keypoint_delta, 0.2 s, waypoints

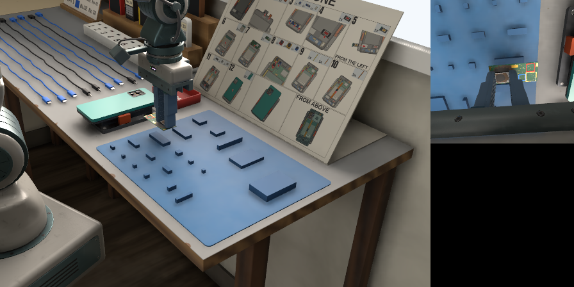R -80 455 869, 0 100 0, -63 0 78, 19. Camera 509, 2 50 86, 100 -3 0

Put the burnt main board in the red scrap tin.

R503476535487500514510500484
